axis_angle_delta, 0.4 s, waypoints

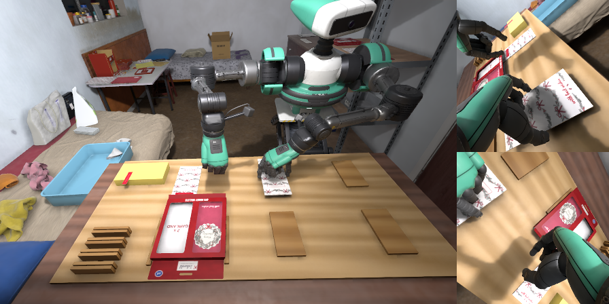R 499 -421 100, -49 -18 -85, 84 17 -52, 15, tips 15 26 124, 15 68 125, 6 44 74, -10 40 66, -21 39 59. L 483 -233 36, -1 0 -100, -5 100 0, 56, tips 15 0 124, 15 -96 125, 6 -44 67, -10 -41 60, -22 -40 54. Base. Camera 1013 -352 542, -79 -5 -60, -3 100 -5

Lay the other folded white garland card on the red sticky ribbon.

right position: 4.1 -3.3 -0.8; rotation: -0.30 0.94 -0.16 28.2; gripper: 1.5; thumb: 0.0 0.0 0.0; index: 0.0 0.0 0.0; middle: -0.1 0.0 -0.1; ring: 0.0 0.0 0.0; little: 0.1 0.0 0.0
left position: -1.9 -1.0 0.7; rotation: 0.40 0.59 -0.71 1.7; gripper: 4.0; thumb: 0.0 -0.7 0.1; index: 0.0 0.6 0.1; middle: 0.0 0.0 0.0; ring: 0.0 0.0 0.0; little: 0.0 0.0 0.0
base: 0.0 -0.1 0.0
